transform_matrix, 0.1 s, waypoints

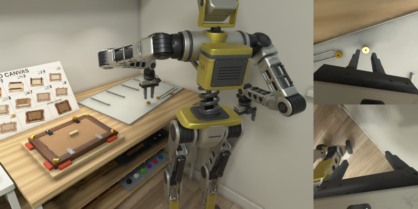R 112 -308 -15, -1 -20 -98, 11 -97 20, 110. L 373 213 57, 0 0 -100, -25 97 0, 34. Base. Camera -826 439 637, 86 -20 -46, -21 -98 4
right matrix: 0.994 0.108 -0.015 0.112 0.102 -0.974 -0.201 -0.308 -0.036 0.198 -0.980 -0.015; gripper: 0.110
left matrix: -0.967 -0.254 0.003 0.373 -0.254 0.967 0.003 0.213 -0.003 0.002 -1.000 0.057; gripper: 0.034
base: 0.000 0.000 0.000

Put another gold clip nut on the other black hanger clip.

right matrix: 0.994 0.109 -0.013 0.112 0.104 -0.974 -0.201 -0.308 -0.035 0.198 -0.979 -0.015
left matrix: -0.969 -0.246 0.005 0.374 -0.246 0.969 -0.001 0.213 -0.005 -0.002 -1.000 0.040
